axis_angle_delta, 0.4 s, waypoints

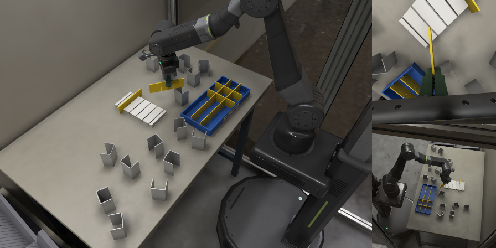R 566 118 152, -1 -1 -100, 78 -63 0, 2. Base. Camera -22 839 960, 38 -54 -75, -82 -57 0

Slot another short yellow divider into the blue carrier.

position: -10.8 -6.7 -0.3; rotation: -0.03 0.04 -1.00 36.0; gripper: 0.0
base: 0.0 0.0 0.0
